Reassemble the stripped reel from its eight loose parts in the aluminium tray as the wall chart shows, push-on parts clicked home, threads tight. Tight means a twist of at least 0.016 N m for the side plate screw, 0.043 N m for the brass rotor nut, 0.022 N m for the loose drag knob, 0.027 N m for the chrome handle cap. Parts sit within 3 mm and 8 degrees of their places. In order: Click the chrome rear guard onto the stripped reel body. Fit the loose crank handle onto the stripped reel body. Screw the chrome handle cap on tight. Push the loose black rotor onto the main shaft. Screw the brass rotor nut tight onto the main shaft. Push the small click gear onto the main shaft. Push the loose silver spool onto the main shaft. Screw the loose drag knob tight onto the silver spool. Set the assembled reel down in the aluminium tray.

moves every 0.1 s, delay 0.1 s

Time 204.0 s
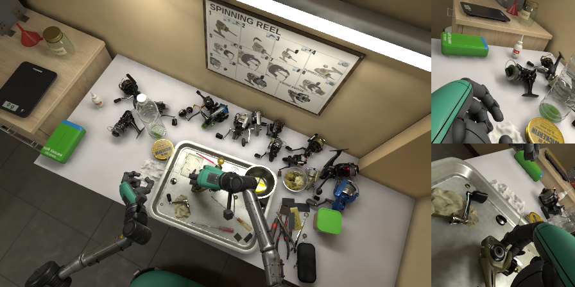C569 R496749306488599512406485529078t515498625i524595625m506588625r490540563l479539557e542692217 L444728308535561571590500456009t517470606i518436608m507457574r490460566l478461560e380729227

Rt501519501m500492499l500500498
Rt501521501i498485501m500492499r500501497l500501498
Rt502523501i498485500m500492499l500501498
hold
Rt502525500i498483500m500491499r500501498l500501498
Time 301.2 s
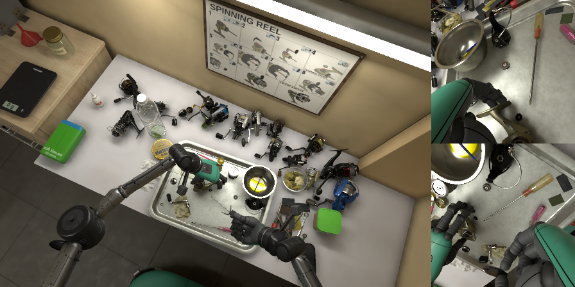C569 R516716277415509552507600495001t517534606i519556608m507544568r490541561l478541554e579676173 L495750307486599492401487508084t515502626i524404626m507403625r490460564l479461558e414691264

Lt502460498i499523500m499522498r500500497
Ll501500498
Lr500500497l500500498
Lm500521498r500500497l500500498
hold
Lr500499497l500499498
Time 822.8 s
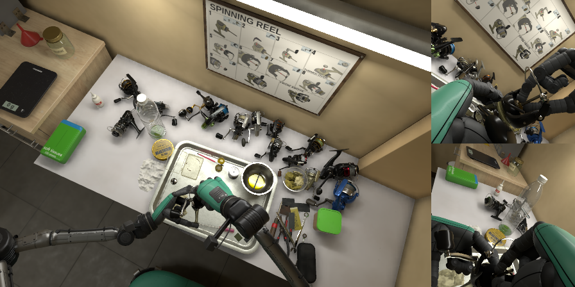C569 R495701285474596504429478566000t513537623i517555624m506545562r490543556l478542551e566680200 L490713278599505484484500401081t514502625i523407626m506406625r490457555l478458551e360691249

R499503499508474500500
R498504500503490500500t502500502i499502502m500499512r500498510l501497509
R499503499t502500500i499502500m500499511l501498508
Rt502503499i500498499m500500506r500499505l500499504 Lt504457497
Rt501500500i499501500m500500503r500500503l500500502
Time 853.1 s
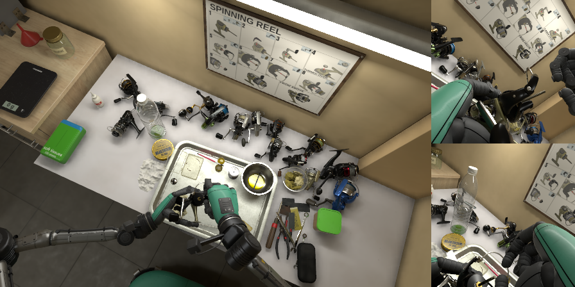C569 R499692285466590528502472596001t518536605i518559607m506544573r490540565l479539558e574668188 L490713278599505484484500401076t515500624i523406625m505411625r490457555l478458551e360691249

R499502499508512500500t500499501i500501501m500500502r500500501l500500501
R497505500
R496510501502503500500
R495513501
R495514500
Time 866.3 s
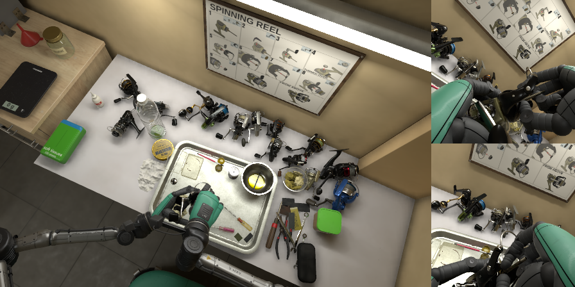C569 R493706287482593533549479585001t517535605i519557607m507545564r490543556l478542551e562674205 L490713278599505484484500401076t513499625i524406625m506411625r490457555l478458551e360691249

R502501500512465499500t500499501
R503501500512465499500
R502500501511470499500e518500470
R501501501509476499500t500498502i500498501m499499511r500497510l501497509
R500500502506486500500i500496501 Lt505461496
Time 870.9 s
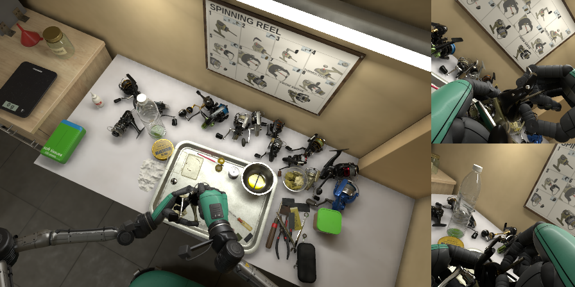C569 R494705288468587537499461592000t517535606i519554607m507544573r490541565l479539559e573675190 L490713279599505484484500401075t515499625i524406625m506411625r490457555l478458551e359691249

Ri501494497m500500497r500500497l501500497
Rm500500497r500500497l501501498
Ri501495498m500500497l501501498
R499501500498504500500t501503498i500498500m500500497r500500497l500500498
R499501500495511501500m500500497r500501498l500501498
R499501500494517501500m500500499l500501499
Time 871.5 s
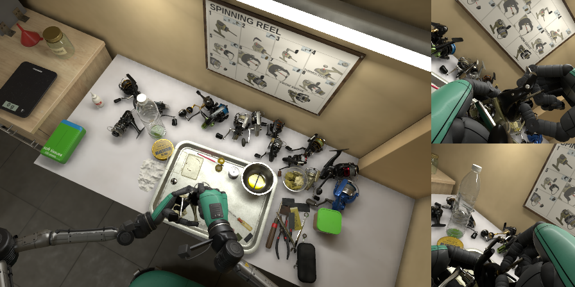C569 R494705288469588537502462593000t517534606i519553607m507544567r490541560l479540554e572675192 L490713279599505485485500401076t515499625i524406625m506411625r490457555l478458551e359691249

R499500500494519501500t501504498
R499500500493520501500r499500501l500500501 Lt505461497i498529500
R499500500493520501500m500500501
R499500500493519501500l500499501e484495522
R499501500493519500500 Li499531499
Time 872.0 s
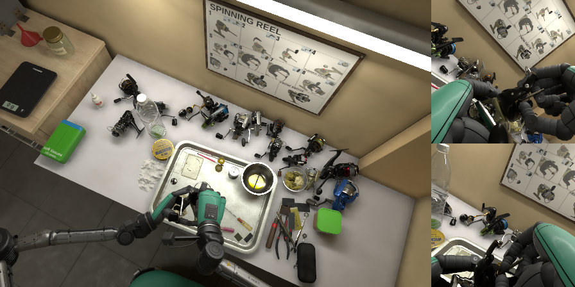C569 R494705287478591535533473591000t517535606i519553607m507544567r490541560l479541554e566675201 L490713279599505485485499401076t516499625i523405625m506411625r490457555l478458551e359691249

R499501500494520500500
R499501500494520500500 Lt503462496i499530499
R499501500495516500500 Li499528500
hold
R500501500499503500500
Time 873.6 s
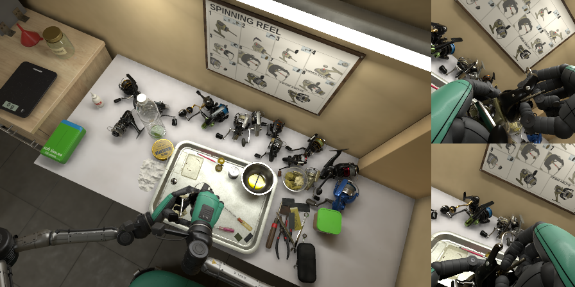C569 R494705287480591535535473590002t517533605i519556607m507544567r490541560l478540554e567675198 L490713278599505484484500401075t513499625i523406625m506411625r490457555l478458551e360691249

R501501500510471499500 Lt505461497m499509500
R501500501508478499500t500501501i500498501m499500507r500499506l501499505
R500500501505487500500t500503501i500496501
R500500501t500504501e502496497
R500501501t500504500i500501499
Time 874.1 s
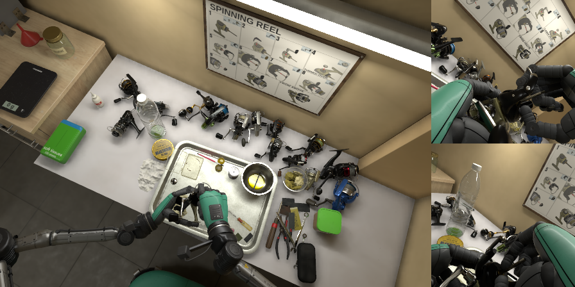C569 R494705287468587537498460592000t518534606i519555608m506543573r490540565l479539559e573675189 L490713278599505484484500401076t514500625i523406625m506411625r490457555l478458551e360691249

R500500502500500500500t500500499i500498499
R500500502499501500500t500502498i501495497m500500499r500500499 Lt506461496i499529499
R500500501499503500500t500503498i501493497m500500497r500500497l500500498
R499500500497511500500t500505498m500500497
R499500500494519501500t500506498m500500497r500500497l501500497 Li499528500
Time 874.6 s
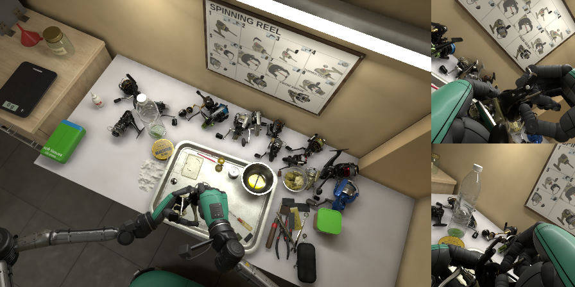C569 R494705288469588537500461592000t518534606i519554607m506544572r490540564l479539558e572675191 L490713278599505484484500401076t515499625i523406625m505411625r490457555l478458551e360691249

R499500500492523502500t500504498i500497499m500500497r500500497
R499500500492524501500m500500497l501501498
R498500500492524501500i500498500m500500497r500501498l500501498e482496527 Li499530499
R498500500492524501500
R499501500491524501500t502504498r500501499 Lt503462497i499529500
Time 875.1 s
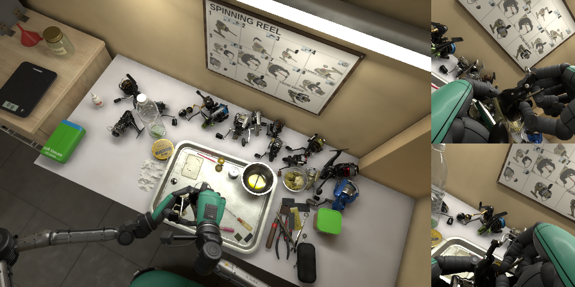C569 R494705287480592535537474589000t516535606i519553607m506544568r490540561l479540555e565674203 L490713279599505484484499401076t516499625i523405625m505411625r490457555l478458551e360691249

R499501500492523501500 Li499528500
R499501500495516500500t502504498m500500501
Lt502461496i499530499
hold
Li500529499
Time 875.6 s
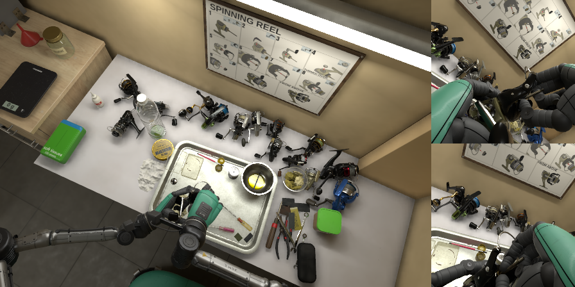C569 R494705287487594531559483579000t517535606i519553607m506544568r490541560l479540554e558674209 L490713279599505484484499401076t516499625i523405625m505411625r490457555l478458551e360691249

Li500528500
hold
hold
R499500499t501502499i500499500 Li499530499
R499500498501500499500t500499500i500499500
R499500498502498499500i500501500
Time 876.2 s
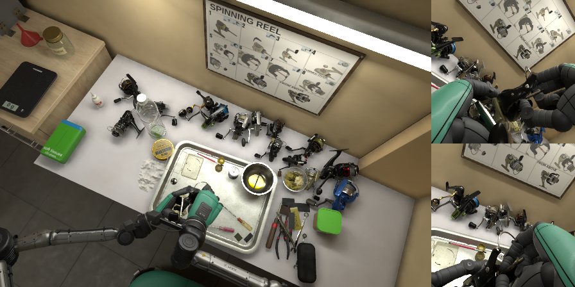C569 R494705287488594531559482579000t517535606i519553607m506544568r490541560l479540554e558674210 L490713278599505484484499401076t515499625i523405625m505411625r490457555l478458551e360691249

R499501498503493499500t500498500i500502500 Li499529500
R500501498506481499500t500498500i500503500e519500479
R501501498509471499500
R502500498511465499500t500497501 Li499530499
R502501499511465499500
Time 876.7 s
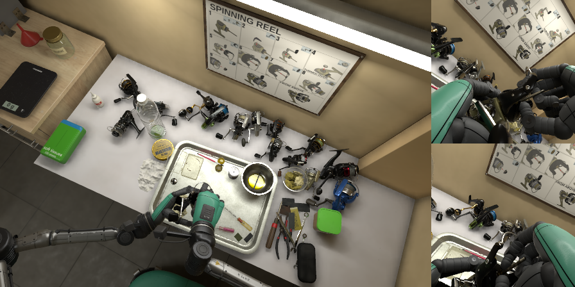C569 R494705287478591536529471591001t517533605i519556607m506544568r490541560l479540554e567675199 L490713278599505484484500401076t515499625i523405625m505411625r490457555l478458551e360691249

R502500500510470499500i499500500e519500469
R501501501508478499500t500501502i499501501m500500506r500499506l500499505
R500500501505487499500t500503501
R499500501t500504501m500500505
Rt500504500
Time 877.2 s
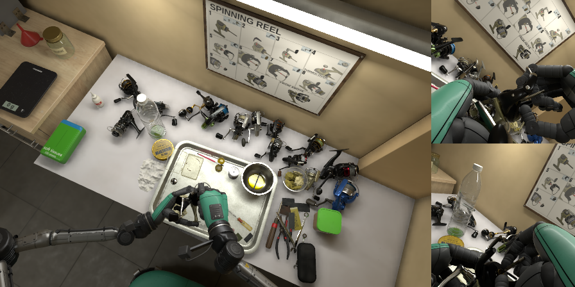C569 R494705287468588537498461592000t518536606i518558608m506543573r490540566l478539559e573675190 L490713278599505484484500401076t514499625i523406625m505411625r490457555l478458551e360691249

R499500501t500501501
R500500501500501501500t500500499i500497499 Li499528500
R500500502499503501500t500503498i501495497m500500498r500500498l500500498
R499500501496511501500t501505496i502493496m500500497r500500497l501500497
R499500500494518501500t501506497i501495497m500500497r500500497 Li499530499
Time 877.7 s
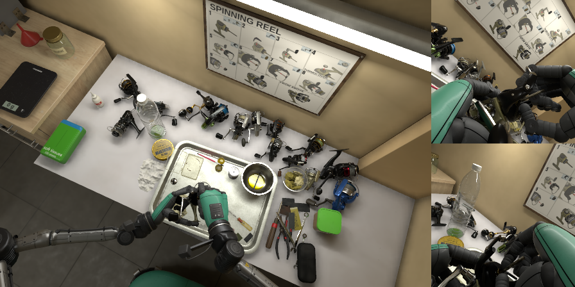C569 R494705288469588536503463593000t517536606i519556607m506543572r490540564l478539558e572675191 L490713279599505485485500401076t515499625i523405625m505411625r490457555l478458551e360691249

R499499500493523501500t501507497i501495498m500500497r500500497l501501497e487499522
R498499500492524501500m500500497r500500497
R498499500492524501500m500500497r500500497l500500498 Li499528500
R499500500492524501500t502507497m500500497r500500497l500500498
R499500501492525501500t502504498i499499500m500500497l500501498e477495528
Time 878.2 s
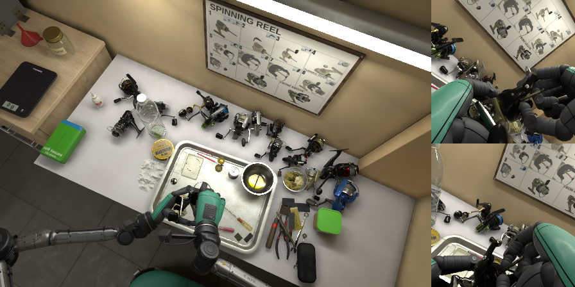C569 R494705287481592534541476588000t516535606i519555606m506543568r490540560l479540554e565675202 L489713279599505485485500401076t515499625i523405625m505411625r490457555l478458551e359691249

R499499501492523500500m500501498r500501499 Li499530499
R498499500495515500500t503505498i500498500r500502500
R499500500t503506498r500502500
Rt503507497i501496498r499501499 Li499528500
Ri501495498m500500499r499501498l500500499
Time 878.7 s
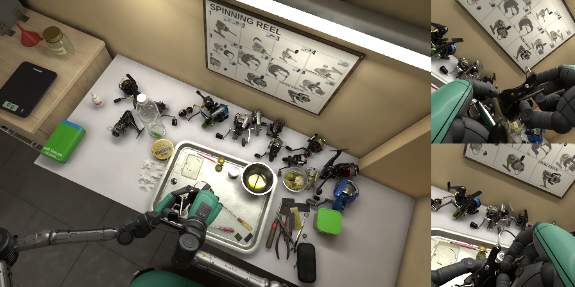C569 R494706287486594530559483579000t517536606i519555607m506544565r490542559l479541553e558673209 L489713279599505485485500401076t515499625i523405625m505411625r490457555l478458551e360691249

Rt502508497m500501498l500501499
Rr500501498 Li499530499
hold
R500500500500501499500t501504499i500497499
R500500499501501499500t500500499i500499500m500499501r500500501l500499500 Li499528500
R500500499502499499500t500499500i500501500
R499500498502496499500t500498500i500502500
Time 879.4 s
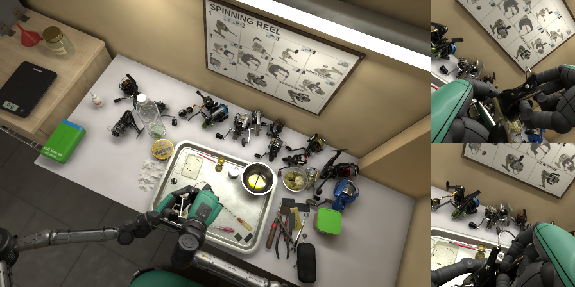C569 R494705287487594531559482579000t516536606i519555608m506545564r490543557l478541552e559673209 L490713279599505484484500401076t515499625i523405625m505411625r490457555l478458551e360691249

R500500498504488499500 Li499530499
R501500499508475499500
R502500499511467499500t500498501e531503462
R503500499512465498500t500497501
R502500500510469499500
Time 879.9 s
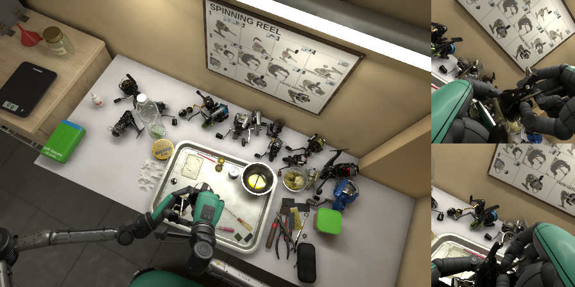C569 R494705287478591536528471591001t517535605i519557608m506544564r490543558l478541552e569675196 L490713278599505484484500401076t515499625i524406625m505411625r490457555l478458551e360692249

R500500500508474499500
R500500501506482500500t501503501i501495500m500499510r500498509l501498508
R500500501
R500500502i500500499
R499501502500500500500t500500499i500498498
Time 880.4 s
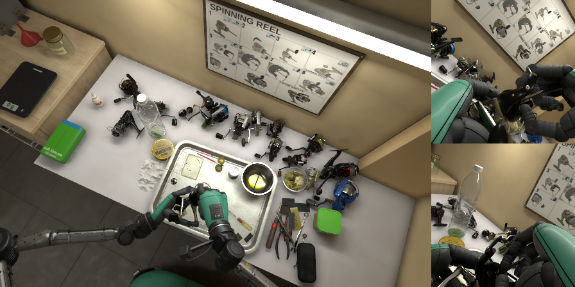C569 R494705287468587537498461592000t517535607i519555609m506543573r490540565l479539559e573675190 L490713278599505484484500401076t515499625i524406625m505411625r490457555l478458551e360691249

R499500502t500503498i500495497m500501499r500500498l500500499 Lt504461496i498529499
Rm500500497r500500497l500500498
R500500501t501505498i501495498l501500497
R500500501t501506497i501495498m500500497r500500497 Li499527500
Rm500500497r500500497l501501498
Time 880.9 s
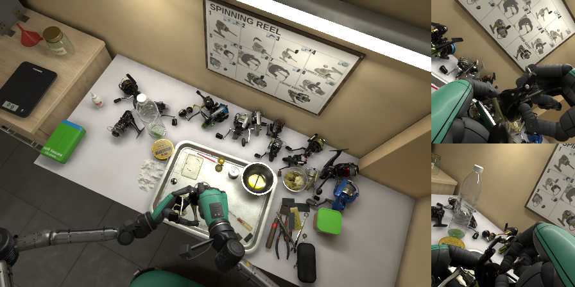C569 R494705288468587537498461592000t517534606i519554607m507543572r490541564l479539557e573675190 L490713279599505484484500401076t515499625i523405625m505411625r490457555l478458551e360691249

Rm500500497l500501498
Rm500500497r500501498 Li499529499
Rl500501499
hold
R499500500500501500500 Li499528500
R499501500498507500500
R499501500495514501500
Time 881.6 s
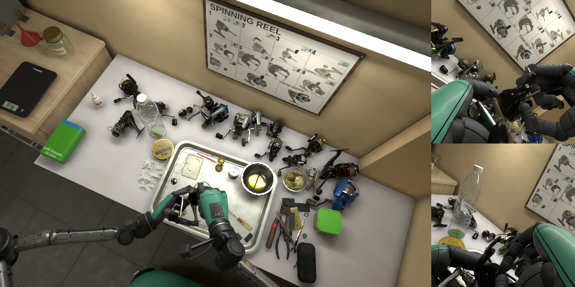C569 R494705288468587537499461592000t518534606i519554607m507544567r490541560l479541554e572675191 L490713279599505485485499401076t515499625i523405625m505411625r490457555l478458551e359691249

R499500500493519501500e490498517 Li499530499m500510499
R499500500494518501500
R499500500496512500500
R500501500 Li499528500
hold
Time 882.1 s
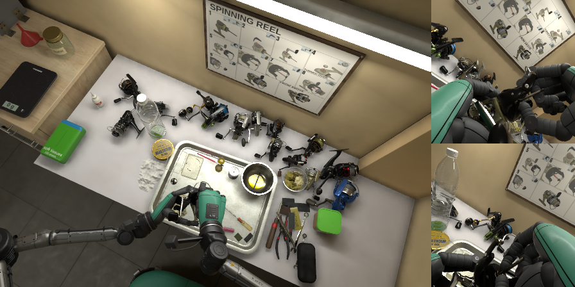C569 R494705288476590536522469593000t517534606i519554607m507544567r490541560l479541554e569675197 L489713279599505485485500401075t516499625i523405625m506411625r490457555l478458551e360691248

R501500501500501500500t501507496i501496499
Li499530499
Ri500496499
R500501500499504500500
R500501500496511501500 Lt502462496i499528500
R499501500494517501500i501495498r500500499
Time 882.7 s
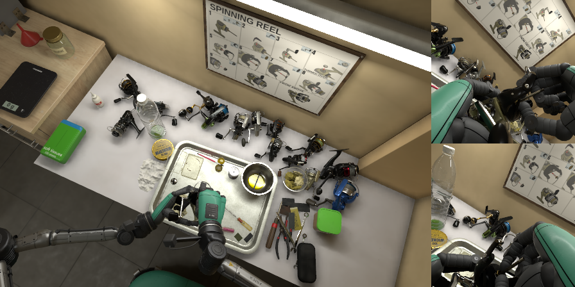C569 R494705288477591535525470592000t517534606i519554608m507543567r490541560l479541554e567675198 L490713279599505484484499401075t516499625i523405625m506411625r490457555l478458551e360691249

R499500501494519501500t501508495l500500499
R499500501495516500500t501509495i501494497m500501499e487496518 Li499530499
R500500500497509500500i501494497
R501501500t501509494r500501499
Rm500500499l500500499 Li499528500
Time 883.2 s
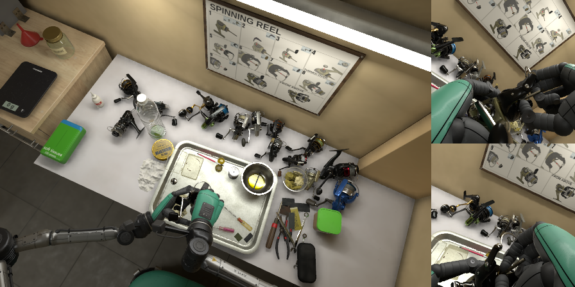C569 R494705287483593533546479586000t517535606i519553607m507544566r490541559l478541554e563674205 L490713279599505484484499401075t515499625i523405625m506411625r490457555l478458551e360691249

hold
R500501501500501500500i501494498r500500499
R500501501498506500500t501510494 Li499530499
R500501501496511500500
R500501501496513500500
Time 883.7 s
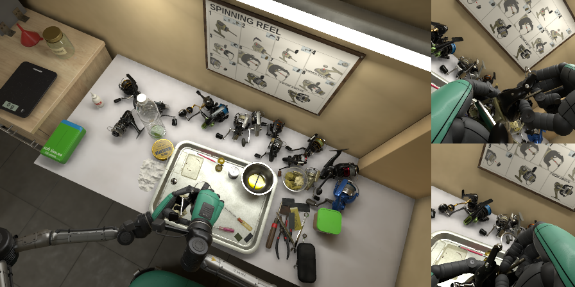C569 R494705287484593532551480584000t517535606i519553607m507544566r490542558l478541553e561674207 L490714279599505484484499401075t515499625i523405625m505411625r490457555l478458551e360691249

R500501501497512500500t501508495i501495498 Li500528500
R500501500498508500500t501505497i500498500m500500501r500500501l501500501
Ri500499500m500500502r500499502l501500502
Rm500499503r500499502 Lt502462497i499530500
Rr500499502l500500502
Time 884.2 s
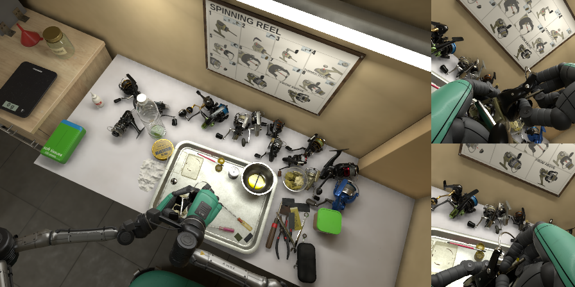C569 R494705287488595530561484577000t517535606i519554607m507544567r490541560l479540554e557673210 L490714279599505484484499401075t515499625i523405625m506411625r490457555l478458551e360691249

Ri500498500
R500500500t500502499i500499500
R500500498501500499500t500500501i500499500m500501499r500500499l500500499
R500500497502497499500t500499500i500501500
R500500497503494499500t500498500i500502500
R500501498505486499500t500497500i500503500e516499484
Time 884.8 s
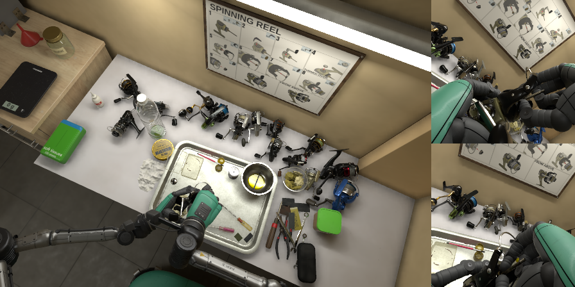C569 R494705287488594531559482578000t517534606i519554608m507544567r490541560l478540554e559674209 L490713278599505484484499401075t514499625i523406625m506411625r490457555l478458551e360691249

R501501499508474499500
R502501499510466499500t500497501
R502500499511464498500
R501500499511468499500t500497501e521501467
R500501500509474499500
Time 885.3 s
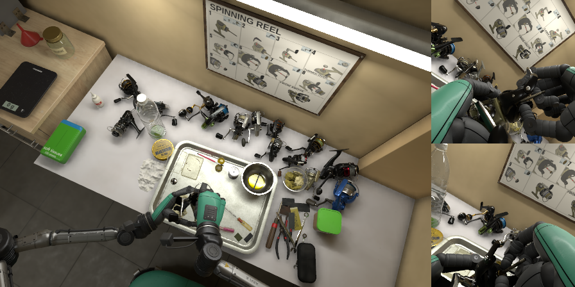C569 R494705287475590536517467593003t517533606i519557608m507544567r490541560l478540554e571675193 L490713278599505484484500401075t513499625i524406625m506412625r490457555l478458551e360691249

R500501501506483500500t500503501i500496500m499499507r500499506l501499505
R500500502503492500500 Lt505461497
Ri500498500
R499500501t500500501
R499500502t500503498i501495497m500501500r500501499
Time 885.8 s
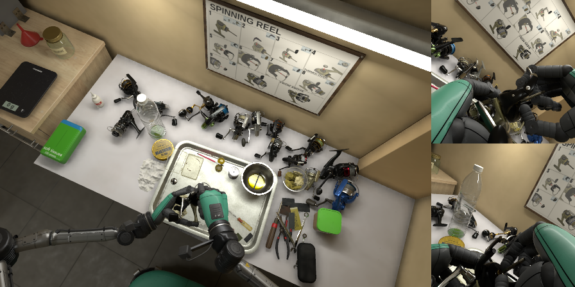C569 R494705287468587537498461592000t518535606i519555608m506543574r490540566l479539559e573674190 L490713278599505484484500401076t514499625i523406625m506412625r490457555l478458551e360691249

Rt501508496i502491495m500500497r500500497l500500498
R500500502498505500500t501512494i502488493
R500500501495514501500i502490494m500500497r500500497l500500497 Lt505461496
R499501500493522501500t502513493i501490495m501500497r500500497
R499501500492526501500m501500497r500500497l501501498
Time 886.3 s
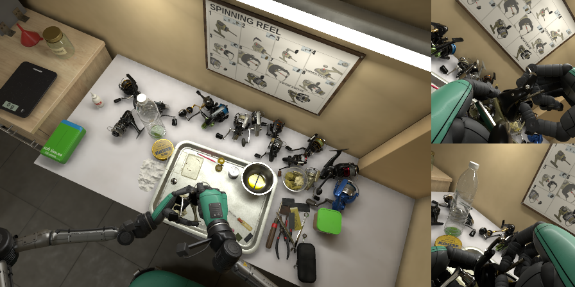C569 R494705288471589536509465593000t517534607i519553607m506543570r491540562l479539557e570675194 L490713279599505485485499401076t515499625i523405625m506411625r490457555l478458551e360691249

R499501501491527501500m500500497r500500497l501501498e482496528 Li499528500m499509500
R500501501491527501500m500500497r500500497l500501498
R500501501491527501500t502514492m500500497l500500498
R500501500491526501500t502513493m500500497r499501498l500500498
R500501500493521501500m500500497l500501498
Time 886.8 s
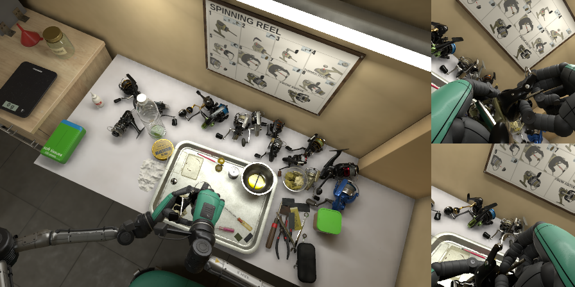C569 R494705287484593532550480584000t517534607i519552607m507543566r491540558l479540553e560674207 L490714279599505484484499401076t516499625i523405625m505411625r490457555l478458551e360691249

R500501500496512500500t502513492m500501498
R500501499499504499500t501507496i501495497m500501500l500500499
R500500498501500499500t501500500i500499500m500500501r501499501l500499501
R500500497502497499500t500499500i500501500
R499501497503494499500t500498500i500502500m500499501e506498494
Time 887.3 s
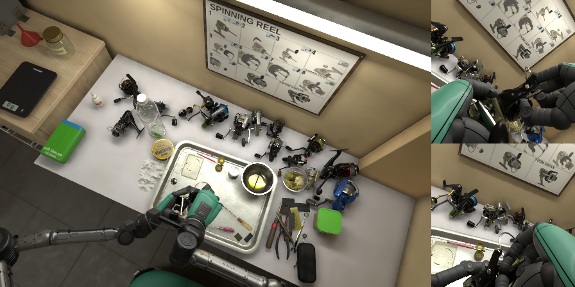C569 R494705287488594530561483578000t517534607i519553607m507544565r490540558l478541552e558673210 L490713278599505484484499401076t515499625i523405625m505411625r490457555l478458551e360691249

R500501498505486499500t500497500i500503500 Li499531499
R501501498509474499500
R502501498511467498500t500496501
R502501498512465498500e527504461 Li499529499m500509499
R501501500510468498500t499496502i499500500
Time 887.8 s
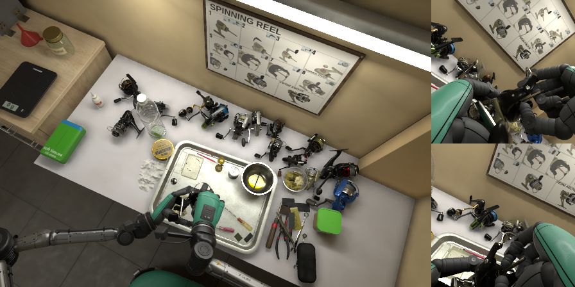C569 R494705287478591536528471591002t518532605i519556607m507543565r491540558l478540553e569675196 L490713278599505484484500401076t515499625i523406625m505411625r490457555l478458551e360691249

R500501500508474499500
R500501501506483500500t500503501i500501500m499500509r499500508l501499507
R500501501503491500500i500501501
R500501502t500504500m500501507
Rt500504500
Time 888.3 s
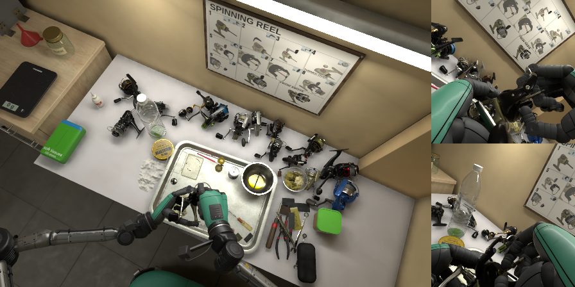C569 R494705287468588536497461592000t518535606i519558608m506543573r490540565l479539559e573674190 L490713278599505484484500401076t515499625i523406625m506412625r490457555l478458551e360691249

R499500502
Rt500502499i501495498m500500499r500501499l500500499
R500500502499504501500t501506496i502491495m500500497r500500497l500500497 Li499528500
R500500501497511501500t501511494i502488493
R499500501495517501500i501491494m500500497r500500497l501500497e492499515
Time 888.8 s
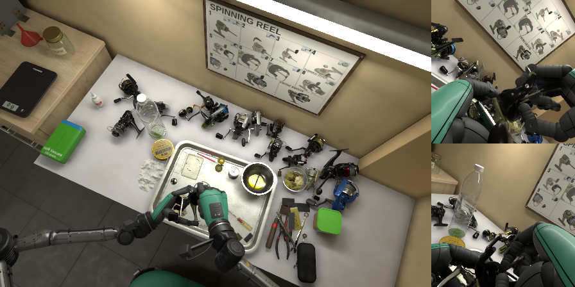C569 R494705288468588536500462592000t518535606i520555607m506544572r490540564l479539558e572675191 L490713279599505485485500401075t516499625i523405625m505411625r490457555l478458551e360691249

R499500500494520501500t501513494i500492497m500500497r500500497l501501498 Li499530499
R499500500495516501500t502513493i501492496m500500497r500500497l501501498
R500500500497509500500m500500497r500500497l500500498 Lt503461497i499529500
Rt503513492m500500497r500500497l500500498 Li499527500
Rm500500497l500500498
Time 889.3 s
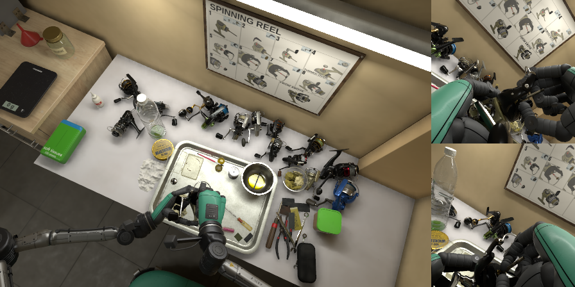C569 R494705288475590536523469592000t517535606i520554606m507544568r490540560l479540554e569674197 L489713279599505485485499401076t516499625i523405625m505411625r490457555l478458551e360691249

Ri501492496m500500497r500501498l500501498 Li499529500
R500501501500501500500m500500497r500501498l500501498
R500501501498507500500m500501498
R500501501496513501500t503514492r500501499l500501499
R499500501494516501500m500501499l500501499 Lt502462497
